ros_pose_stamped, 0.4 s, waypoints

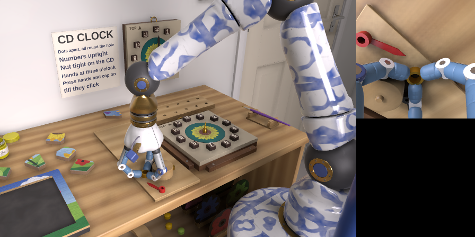R 373 257 10, 0 0 -100, 97 24 0, 16, tips 0 -17 132, 14 7 132, -14 7 132. Base. Camera -166 559 489, 71 -53 -46, -58 -81 3
pose: {position: {x: 0.3733, y: 0.2571, z: 0.0098}, orientation: {x: -0.614, y: -0.789, z: 0.000, w: 0.003}}
gripper: {position: 0.0158}
thumb: {thumb_x: 0.0000, thumb_y: -0.0167, thumb_z: 0.1317}
index: {index_x: 0.0135, index_y: 0.0075, index_z: 0.1319}
middle: {middle_x: -0.0137, middle_y: 0.0073, middle_z: 0.1320}
base: {forward: 0.0000, left: 0.0000, turn_left: 0.000}

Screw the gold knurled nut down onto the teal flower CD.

pose: {position: {x: 0.3727, y: 0.2574, z: 0.0203}, orientation: {x: -0.614, y: -0.789, z: 0.000, w: 0.004}}
gripper: {position: 0.0008}
thumb: {thumb_x: 0.0000, thumb_y: -0.0128, thumb_z: 0.1295}
index: {index_x: 0.0072, index_y: 0.0040, index_z: 0.1279}
middle: {middle_x: -0.0072, middle_y: 0.0040, middle_z: 0.1280}
base: {forward: 0.0000, left: 0.0001, turn_left: 0.000}
